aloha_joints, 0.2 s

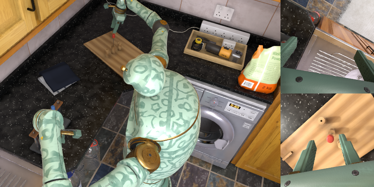R joints 90 95 -72 66 -118 112 -88, 341 -698 214, 24 11 -96, 40 -92 0, 44. L joints 120 56 -88 120 158 -127 112, 377 238 296, 0 0 -100, 0 100 0, 110. Torso joints 354. Base. Camera 85 732 1256, 2 -67 -75, -99 -13 9
[2.092, 0.979, -1.537, 2.091, 2.754, -2.220, 1.948, 1.00, 1.572, 1.666, -1.261, 1.156, -2.063, 1.947, -1.538, 0.40, 0.354, 0.000, 0.000, 0.000]

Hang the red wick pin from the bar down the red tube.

[2.092, 0.979, -1.537, 2.091, 2.755, -2.221, 1.948, 1.00, 1.550, 1.671, -1.309, 1.147, -1.994, 1.860, -1.518, 0.40, 0.354, 0.000, 0.000, 0.000]
